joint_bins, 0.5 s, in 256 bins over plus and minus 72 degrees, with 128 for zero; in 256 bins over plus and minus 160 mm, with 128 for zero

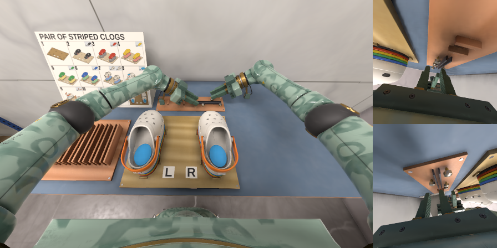R joints 78 27 -66 48 146 -85 120, 646 -131 43, 1 82 -58, -100 1 0, 21. L joints 79 16 -76 60 133 -63 130, 609 -43 39, -1 -82 -57, 100 0 -1, 25. Torso joints 243. Base. Head 0 55. Camera 180 0 457, 57 0 -82, 0 -100 0

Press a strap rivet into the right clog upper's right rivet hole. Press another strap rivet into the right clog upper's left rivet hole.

125 124 132 120 126 124 124 49 125 127 129 124 127 129 124 57 128 128 128 128 128 128
